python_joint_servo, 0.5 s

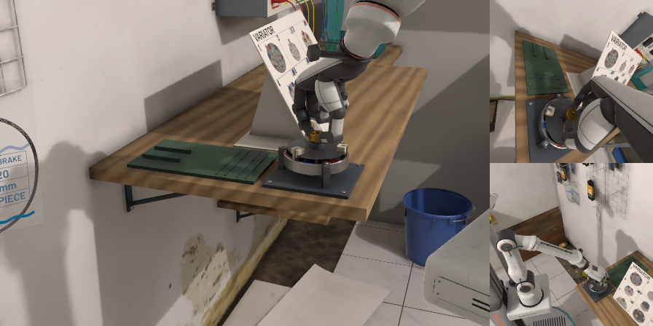R joints -2 -7 137 -47 23 50, 525 -15 81, -1 -1 -100, 94 -33 -1, 15, tips 24 40 155, 24 91 158, 8 62 105, -14 57 94, -30 56 84. Torso joints 491. Base. Camera -137 880 473, 65 -67 -37, -72 -69 -1
arm.servo_j([-0.033, -0.125, 2.394, -0.813, 0.406, 0.876])
arm.gripper.move(0.015)
arm.move_thumb(0.024, 0.040, 0.155)
arm.move_index(0.024, 0.091, 0.158)
arm.move_middle(0.008, 0.062, 0.105)
arm.move_ring(-0.014, 0.057, 0.094)
arm.move_little(-0.030, 0.056, 0.084)
torso.move(0.491)
base.move(0.000, 0.000, 0.000)

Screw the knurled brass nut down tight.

arm.servo_j([-0.144, -0.077, 2.348, -1.073, 0.691, 1.321])
arm.gripper.move(0.000)
arm.move_thumb(0.025, 0.047, 0.152)
arm.move_index(0.026, 0.084, 0.154)
arm.move_middle(0.009, 0.062, 0.097)
arm.move_ring(-0.014, 0.057, 0.087)
arm.move_little(-0.029, 0.057, 0.078)
